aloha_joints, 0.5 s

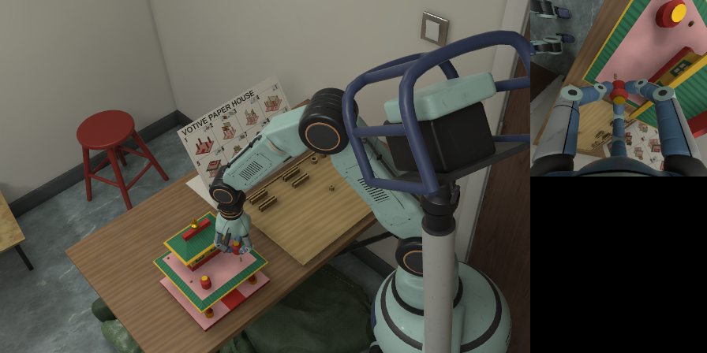R joints 1 23 110 -3 37 24, 467 -13 184, 6 -3 -100, 92 -38 7, 21, tips 0 -18 145, 16 9 145, -17 10 145. Torso joints 298. Base. Camera -25 841 1376, 29 -66 -69, -94 -32 -10
[0.010, 0.401, 1.927, -0.052, 0.641, 0.425, 0.15, 0.000, -0.018, 0.145, 0.016, 0.009, 0.145, -0.017, 0.010, 0.145, 0.298, 0.000, 0.000, 0.000]

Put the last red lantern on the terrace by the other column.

[0.013, 0.420, 1.935, -0.045, 0.610, 0.416, 0.04, 0.000, 0.001, 0.135, -0.008, -0.003, 0.130, 0.008, -0.004, 0.129, 0.298, 0.000, 0.000, 0.000]
